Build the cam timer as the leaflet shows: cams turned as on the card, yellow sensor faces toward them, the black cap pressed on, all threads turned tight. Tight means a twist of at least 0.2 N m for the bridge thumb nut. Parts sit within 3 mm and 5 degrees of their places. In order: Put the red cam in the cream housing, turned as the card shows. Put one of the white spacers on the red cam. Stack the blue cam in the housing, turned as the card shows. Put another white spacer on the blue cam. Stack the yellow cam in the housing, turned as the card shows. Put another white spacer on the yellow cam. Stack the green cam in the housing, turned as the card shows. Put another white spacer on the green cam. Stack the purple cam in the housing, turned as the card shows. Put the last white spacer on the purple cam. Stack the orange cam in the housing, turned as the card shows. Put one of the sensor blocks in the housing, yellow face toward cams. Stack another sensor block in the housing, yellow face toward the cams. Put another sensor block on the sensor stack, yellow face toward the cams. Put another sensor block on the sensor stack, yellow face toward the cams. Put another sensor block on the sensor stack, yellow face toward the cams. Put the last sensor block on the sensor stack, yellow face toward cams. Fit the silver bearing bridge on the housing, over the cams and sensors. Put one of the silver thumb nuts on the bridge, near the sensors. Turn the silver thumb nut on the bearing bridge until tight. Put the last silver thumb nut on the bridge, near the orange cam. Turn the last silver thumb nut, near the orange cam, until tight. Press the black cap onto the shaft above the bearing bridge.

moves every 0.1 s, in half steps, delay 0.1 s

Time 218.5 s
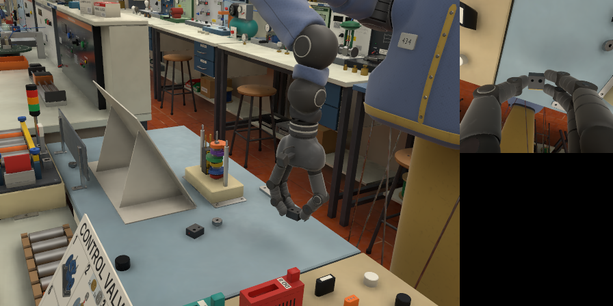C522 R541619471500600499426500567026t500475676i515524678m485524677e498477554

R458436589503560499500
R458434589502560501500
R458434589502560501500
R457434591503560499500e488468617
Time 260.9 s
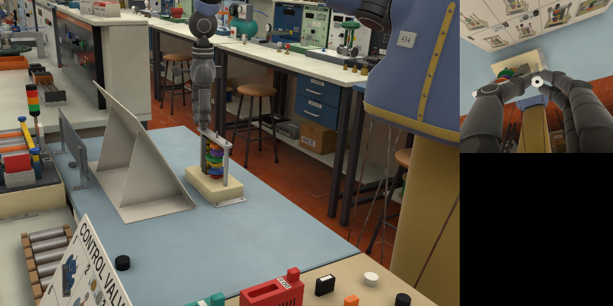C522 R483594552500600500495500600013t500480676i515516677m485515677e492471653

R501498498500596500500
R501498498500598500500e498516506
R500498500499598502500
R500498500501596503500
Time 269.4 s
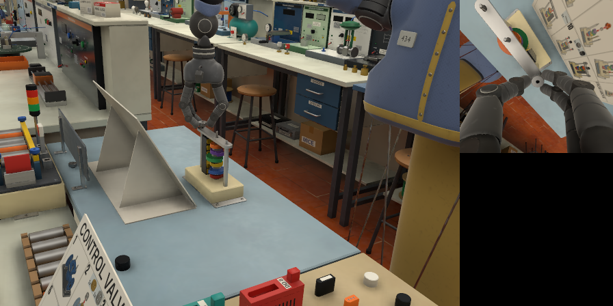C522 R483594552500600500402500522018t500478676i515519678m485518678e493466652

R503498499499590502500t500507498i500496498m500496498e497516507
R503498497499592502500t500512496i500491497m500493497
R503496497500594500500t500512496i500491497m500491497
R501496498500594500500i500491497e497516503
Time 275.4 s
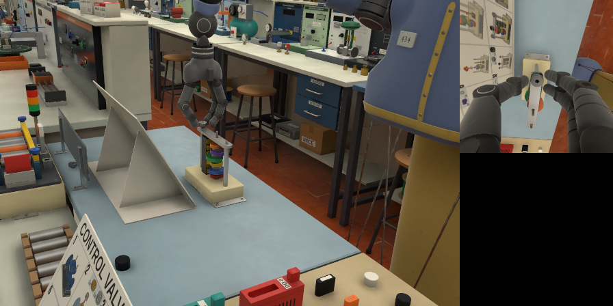C522 R482594552500600500580500560028t500474676i515525678m485525678e492470652

R504496500500406500500e503488497
R504498500500408500500
R505498498498406499500e504490495
R504498500498406499500
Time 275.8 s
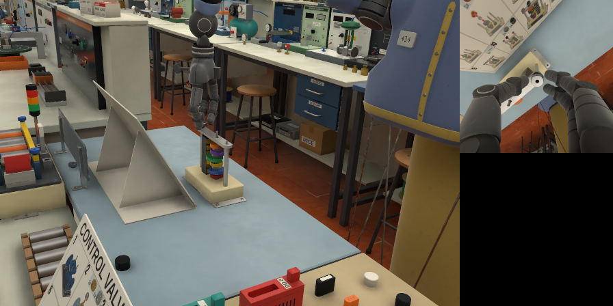C522 R483594552500600500521500598028t500474676i515525678m485525678e493467651

R504496501500406500500
R504496500500406500500e504488495
R504496500500406500500
R504496500500406500500
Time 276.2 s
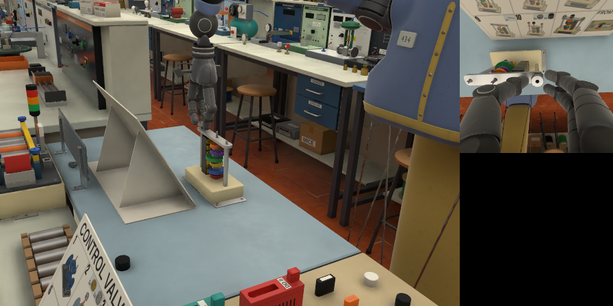C522 R483594552500600500452500588028t500474676i515525678m485525678e494463650

R504496500500406500500e504488495
R504498501500408500500
R504498501500424500500e495514507
R504500501500446500500e487544518
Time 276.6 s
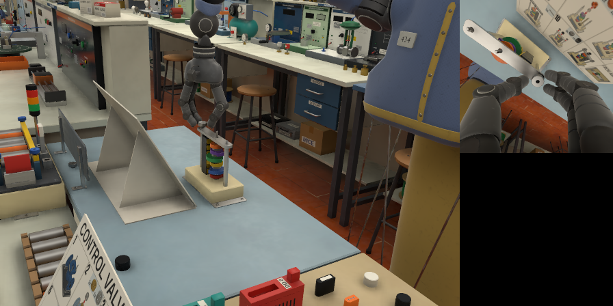C522 R483594552500600500410500543028t500474676i515525678m485525678e495460649

R502502501500470500500
hold
hold
hold
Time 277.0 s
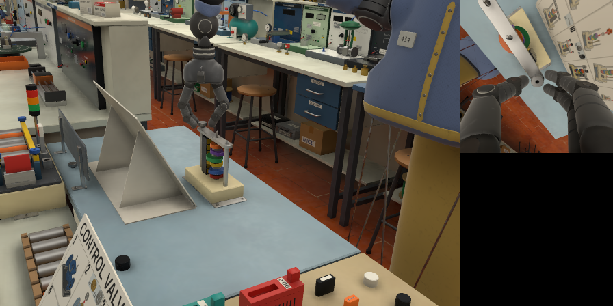C522 R483594553500600500400500509028t500474676i515525678m485525678e493465651

R504496500500500500500
Rt500502500i500497500m500497500
Rt500504500i500495500m500496500
R503498499500502500500m500496500
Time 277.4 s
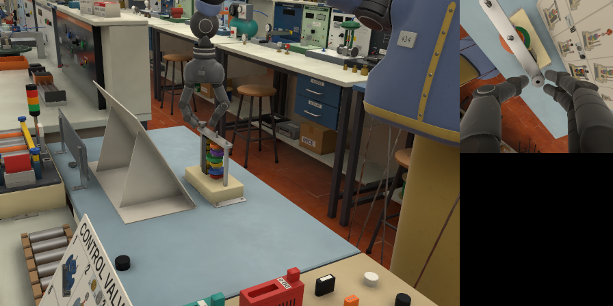C522 R483594552500600500400500509028t500474676i515524678m485525678e493465651

R503496499500504500500t500504500i500495500m500496500
R503496499t500504500i500495500m500496500
R503496499500502500500t500504500i500495500m500496500
R503498499500506500500t500499500i500499500m500496500
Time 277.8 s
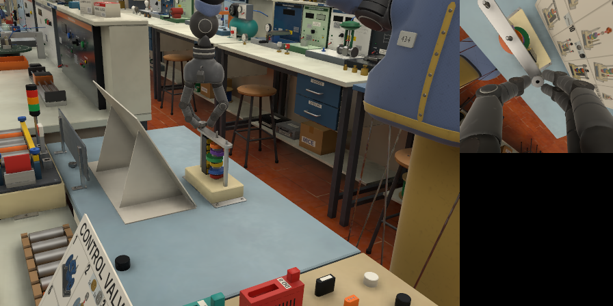C522 R483594552500600500401500511018t500479676i515519678m485520678e493465651

R503498499500532500500i500501500m500495500
R503498497502562501500t500502499i500497499m500499499
R503498497502582501500t500508498i500493498m500496498
R503498497500590500500t500513496i500490497m500492497
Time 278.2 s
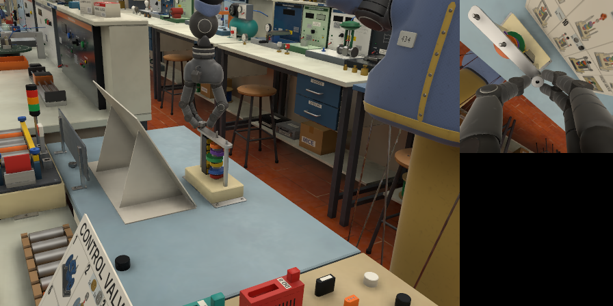C522 R483594552500600500406500535017t500478676i515518678m485518679e493467651

R503496499499594502500t500513495i500490496m500490496e496518509
R502496501501596503500t500511496
R503496499502598501500m500491497e496512505
R503496499500598500500
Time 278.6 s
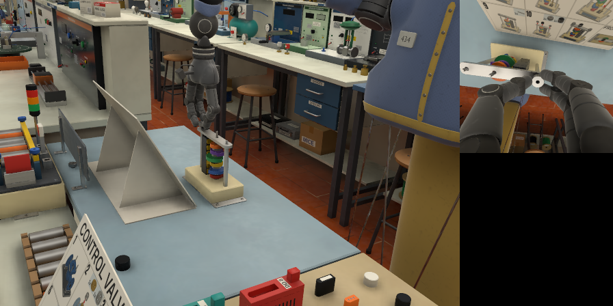C522 R483594552500600500451500587013t500481676i515516678m485517677e492470652

R503496499500596500500m500492497
R503496499500596500500e496516505
R502496501502598501500
R502496501502598501500
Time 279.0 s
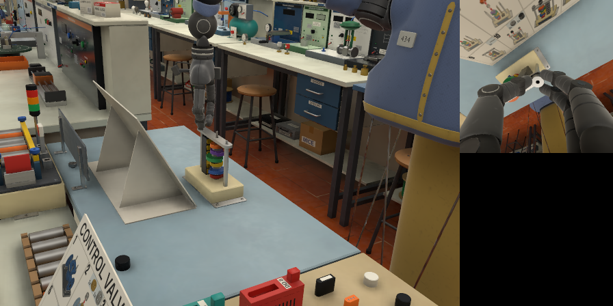C522 R482594552500600500522500598013t500481676i515516678m485517677e491473654

R502496501500598500500e499514508
R504496501500598500500
R504496501502596501500
R504496501502594501500e497514503
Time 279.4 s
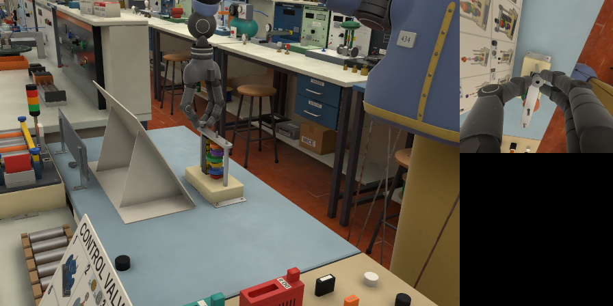C522 R482594552500600500582500557013t500481676i515516678m485516677e490476655

R504496500502594501500
R504496501500594500500
R504496501500592500500e499514508
R504496501502594501500
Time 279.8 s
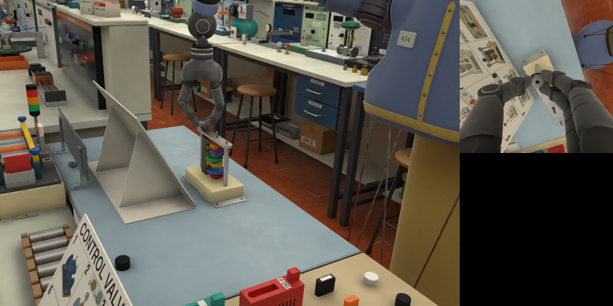C522 R482594553500600500599500489013t500481676i515516678m485516677e490479656

R504496500502594501500
R504496500500594500500e499512508
R506496500500594500500
R506496500500594500500
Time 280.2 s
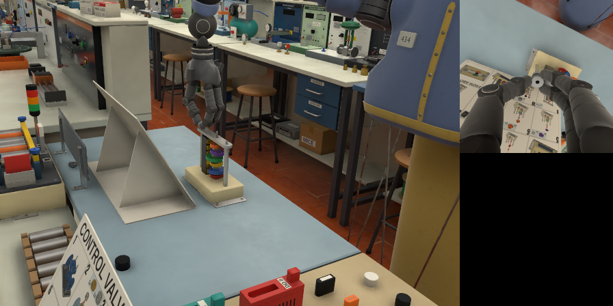C522 R482594553500600500569500427013t500481676i515516678m485516677e490481656

R506496500500592500500t500513495m500493498e500510506
R506496500502594501500
R507496498502594501500
R505496498500594500500e498516506
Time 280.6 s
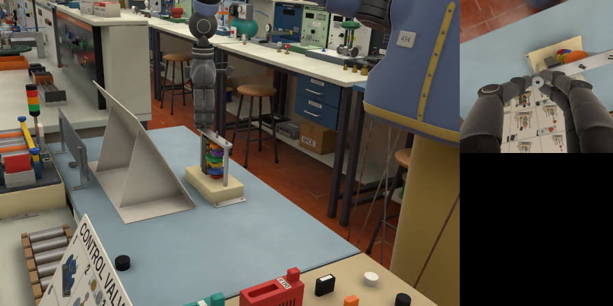C522 R483594553500600500505500400013t500481676i515516678m485517678e489482657

R505496498500594500500
R505496498500594500500e499510502
R505496498500592500500
R505496498500592500500
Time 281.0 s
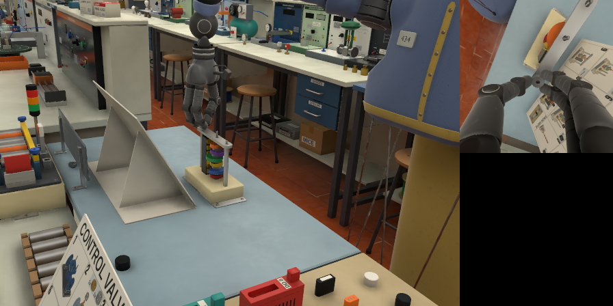C522 R483594553500600500438500421012t500482676i515516678m485517678e489485657

R505496498500586500500e499508502
R505496498502550501500
R504496500500516500500
Rt500509496i500492497
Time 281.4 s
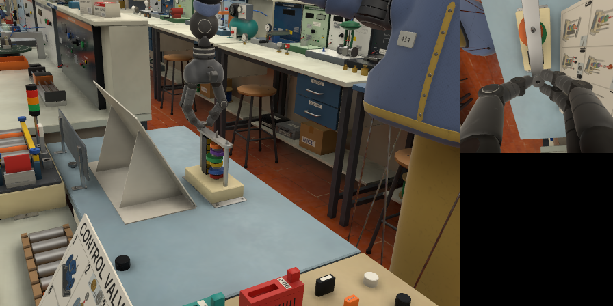C522 R483594553500600500406500467012t500482676i515517678m485517678e488486657

Rt500511496i500490497
R503496499t500508497i500493498m500494498
Rt500502499i500498499m500498499
R503496499502498501500t500499500i500501500m500501500e502486501
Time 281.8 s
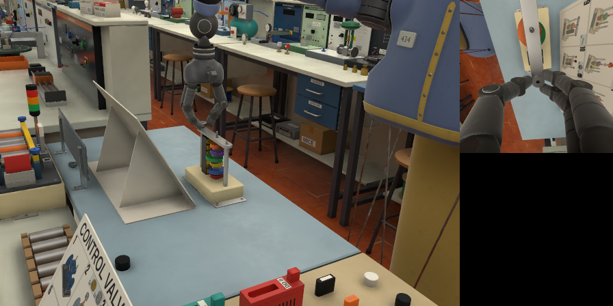C522 R483594553500600500405500468013t500482676i515517678m485517678e489486657

R503494499t500498500i500502500m500502500e503478497
R504492500500490500500t500497500i500503500m500504500e504482500
R504494501500460500500t500496500i500505500m500505500e504488501
R502496501500430500500t500495500i500506500m500506500
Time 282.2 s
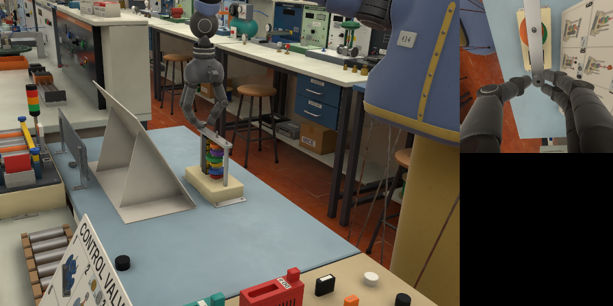C522 R483594553500600500408500461019t500479676i515520678m485521678e489482656

R500496500500414500500m500504500e502494501
R500496500498408499500m500502500
R500496500498406499500t500499500i500501500e503494503
R502498501500406500500
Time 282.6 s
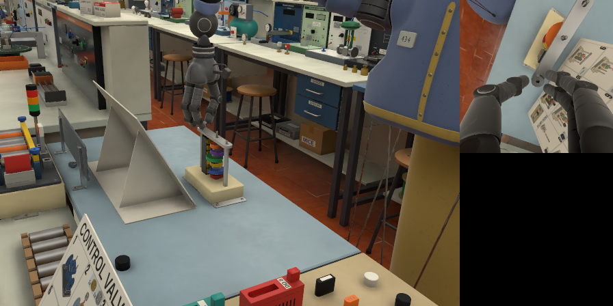C522 R483593553500600500451500413028t500475676i515525678m485525678e490480656

R503496499500406500500e502492501
R501496498500406500500
R501496498500406500500e502492501
R501498498500406500500
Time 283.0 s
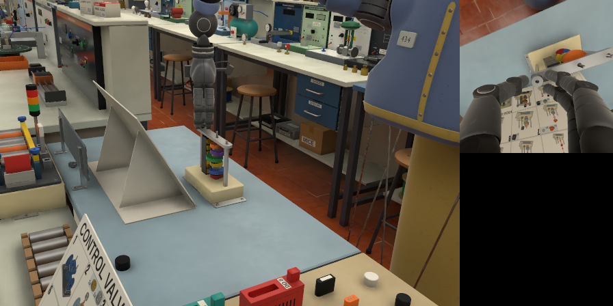C522 R483593553500600500520500402028t500474676i515525678m485525678e490478656

R501498498500406500500e502490501
R503498499500406500500
R503496497500406500500e502490501
R503496499500406500500
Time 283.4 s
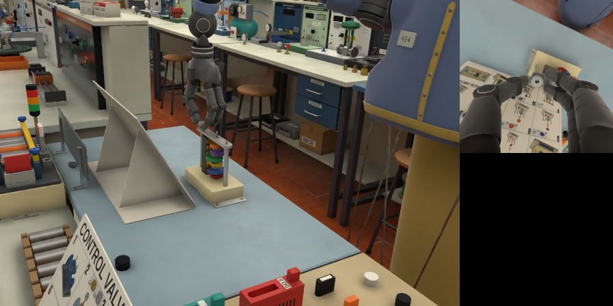C522 R482594553500600500573500432028t500474676i515525678m485525678e491475655

R501496498500408500500e503490499
R501498496500408500500
R503496497500406500500e503490499
R503496497498408499500
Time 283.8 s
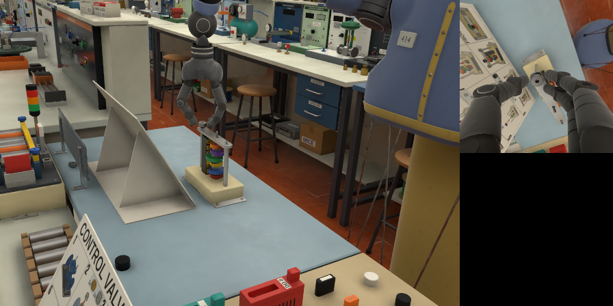C522 R482594552500600501600500505028t500474676i515525678m485525678e491472653

R503496497498408499500
R504498500500408500500
R504498500500408500500
R503498497500408500500
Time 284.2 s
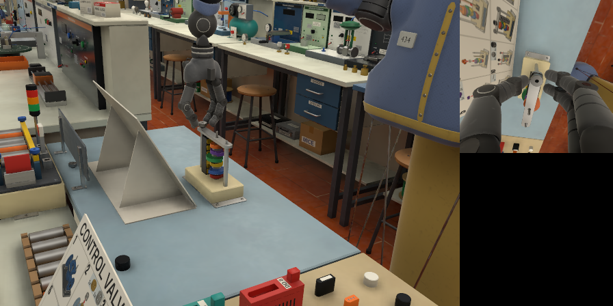C522 R482594552500600500573500568028t500474676i515525678m485525678e492471653

R503496497500406500500
R505496498500406500500e502490501
R504496500498406499500
R504496500498406499500e504488500
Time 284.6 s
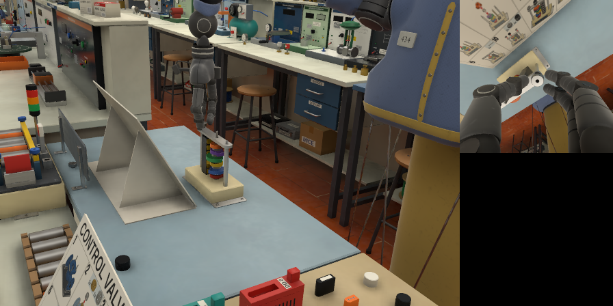C522 R483594552500600500511500599028t500474676i515525678m485525678e492469652

R504498500500406500500
R504496500500406500500
R504496500500406500500e503492499
R506498502500406500500
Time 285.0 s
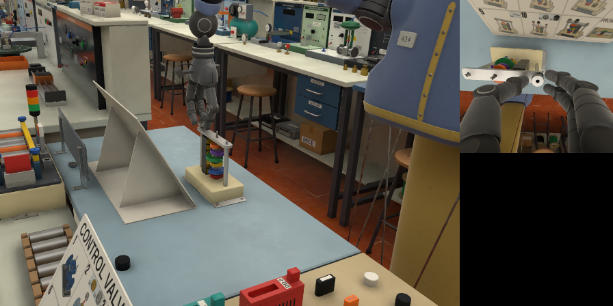C522 R483593552500600500443500582028t500474676i515525678m485525678e493466651

R506498502500406500500e504488500
R504498500498410499500
R503498499498426499500e499508504
R502500501500448500500
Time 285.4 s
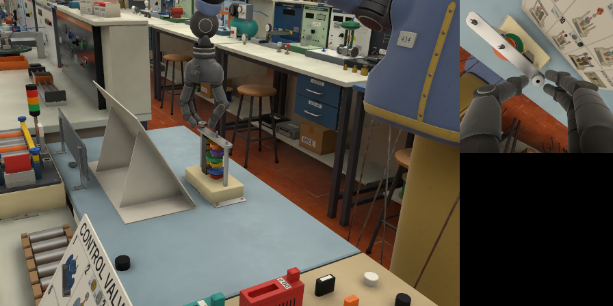C522 R483594552500600500404500528028t500474676i515525678m485525678e494463650

R502500501500472500500
hold
hold
Rt500504500i500495500m500496500
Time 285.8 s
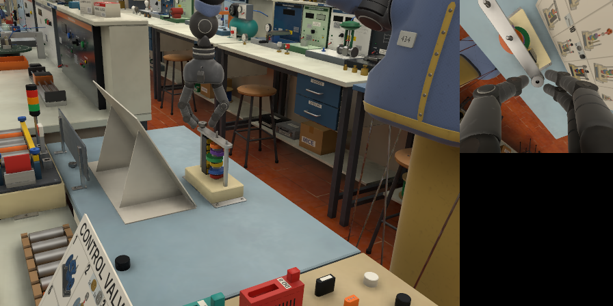C522 R483594552500600500401500510028t500474676i515525678m485525678e494464651

R504496500500502500500i500494500m500495500
R503496499500504500500t500504500m500495500
Rt500504500i500494500m500495500
R503498499502502501500t500504500i500494500m500495500
